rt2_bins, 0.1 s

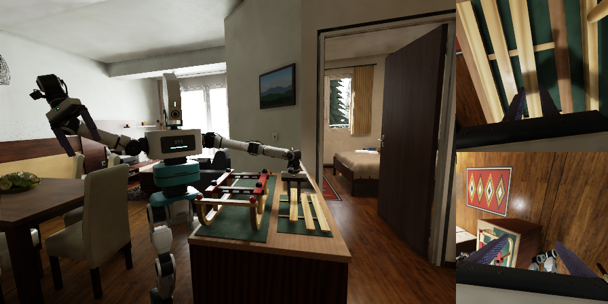R 407 -435 445, 26 32 -91, -60 -69 -42, 128. L 554 507 56, 0 0 -100, -73 -69 0, 35. Base. Camera 1359 -335 504, -87 47 -14, 48 87 -5

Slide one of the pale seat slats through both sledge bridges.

0 128 128 128 128 128 128 0 123 129 146 128 128 118 253 128 128 128
